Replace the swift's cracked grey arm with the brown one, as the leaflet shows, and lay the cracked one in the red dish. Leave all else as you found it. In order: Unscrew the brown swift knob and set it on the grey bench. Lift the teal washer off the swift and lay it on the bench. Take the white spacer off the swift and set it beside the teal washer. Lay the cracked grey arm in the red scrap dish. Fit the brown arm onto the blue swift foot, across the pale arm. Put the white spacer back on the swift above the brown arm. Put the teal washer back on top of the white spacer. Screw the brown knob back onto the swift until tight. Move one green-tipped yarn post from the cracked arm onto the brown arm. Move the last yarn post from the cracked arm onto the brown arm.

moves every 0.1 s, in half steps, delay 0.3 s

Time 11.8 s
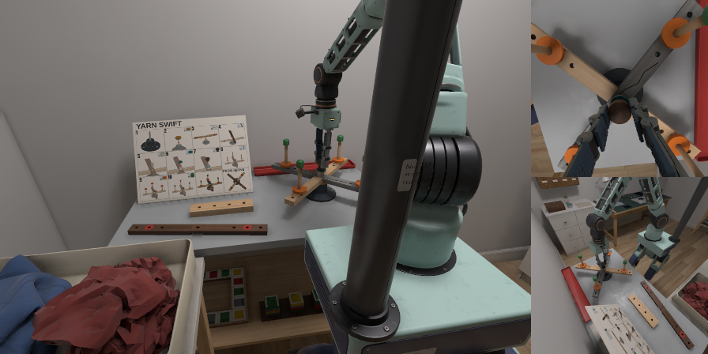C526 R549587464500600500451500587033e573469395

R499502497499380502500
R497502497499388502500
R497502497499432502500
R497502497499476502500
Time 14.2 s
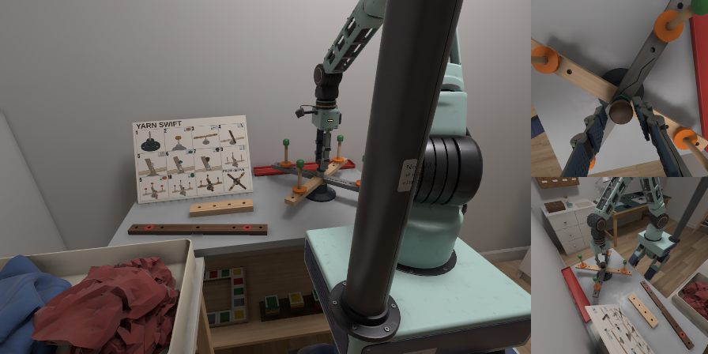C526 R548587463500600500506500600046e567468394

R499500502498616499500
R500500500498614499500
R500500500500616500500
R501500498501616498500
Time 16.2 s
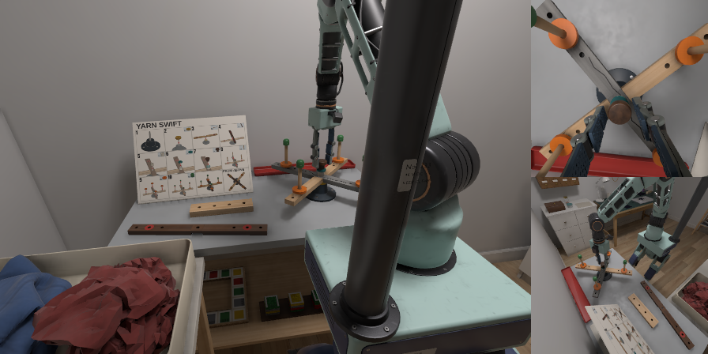C526 R549587463500600500405500469046e537470391

R500500500500454500500
R500500500500410500500
R500500500500390500500
R500500500500384500500
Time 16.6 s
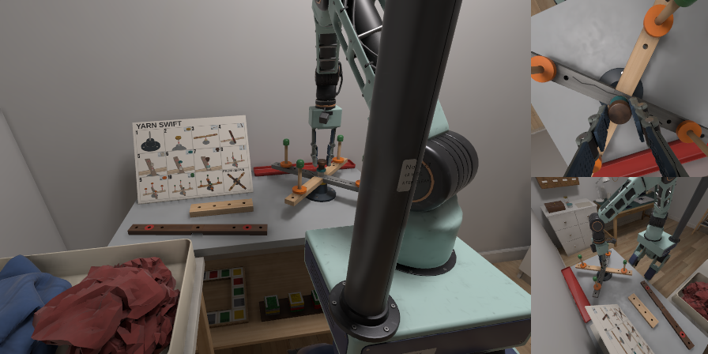C526 R549587463500600500401500483034e536470390

R500500500500384500490
R499500497498384499500
R499502497498386499500
R499502497497384501500
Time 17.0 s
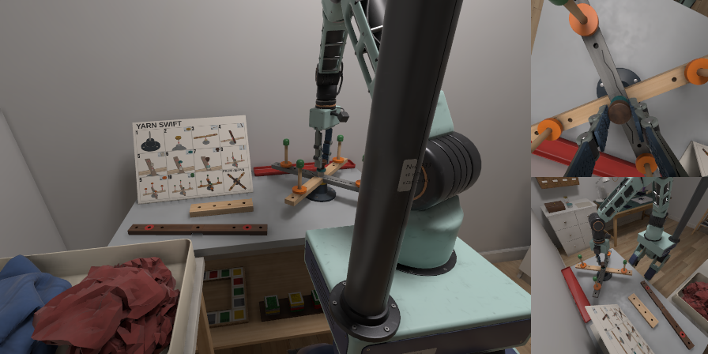C526 R549587464500600501448501415034e543468391

R499502497497386501500
R497502497497384501500
R498502495497386501500
R498502495498384499500
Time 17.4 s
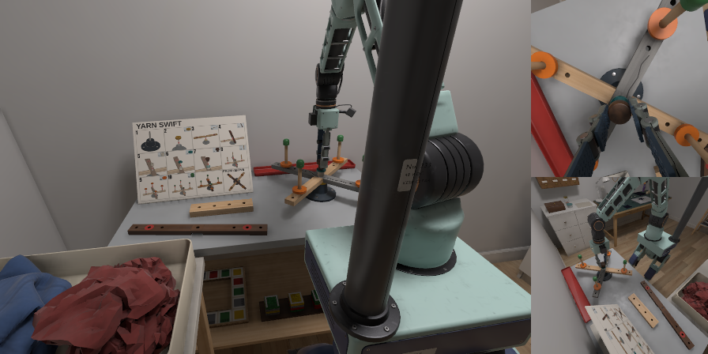C526 R549587464500600501531501405033e549467391

R498502495498382499500
R498502495498384499500
R498502495498384499500
R498502493498384499500
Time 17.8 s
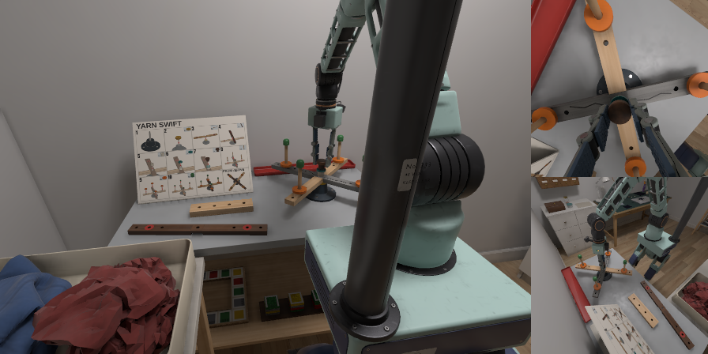C526 R549586464500600501592500462033e555467392

R498502493498382499500
R500502494498382499500
R500502494498386499500
R500502494498386499500
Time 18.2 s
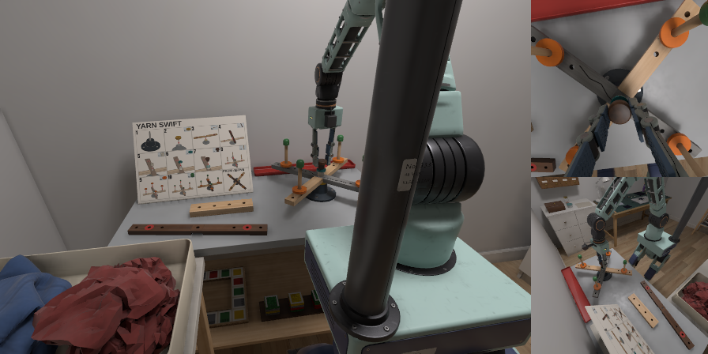C526 R549586464500600501588500547033e561467392

R500502494498384499500
R500502496498384499500
R500502496500386500500
R500502496500384500500
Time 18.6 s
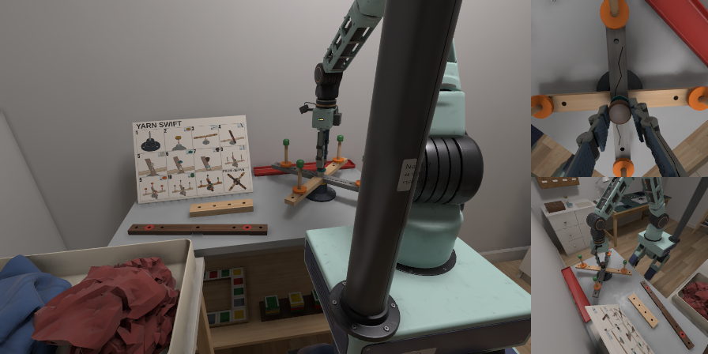C526 R549586464500600501521500598033e567467393

R500502496500384500500
R500502496500386500500
R500502496500382500500
R499502497499384502500
